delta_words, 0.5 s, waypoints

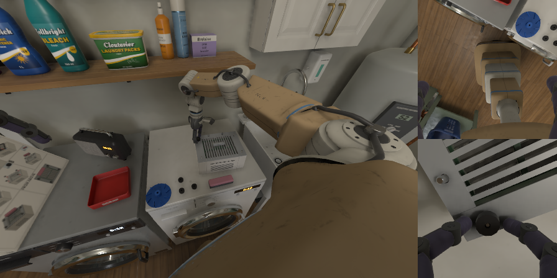R -58 520 541, 0 100 0, -26 0 -97, 34, tips 0 -25 146, 0 25 147. L -338 161 119, 0 100 0, 71 0 71, 126, tips 0 75 146, 0 -74 147. Base. Head -45 44. Camera 647, 0 70 72, 100 0 0

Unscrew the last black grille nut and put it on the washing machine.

R near 1 cw 67 open 1i500500500 L right 0 tipaway 0 B500500500 E503499
